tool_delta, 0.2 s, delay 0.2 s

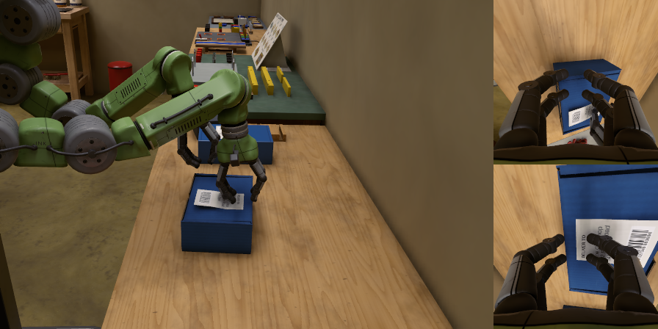R 12 505 930, 15 99 0, -99 15 2, 33, tips 18 -24 147, 18 25 147, -18 25 147, -18 -24 147. L -94 482 1071, 32 94 -11, 95 -32 0, 22, tips 19 19 147, 18 -19 147, -18 -19 147, -18 19 147. Base. Camera 603, 2 42 91, 100 -4 0

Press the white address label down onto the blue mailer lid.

R500501503505499500506t500500500i500506502m500503501r500500500 L523567533529483495501t500500500i500499500m500500500r500500500 B500500500
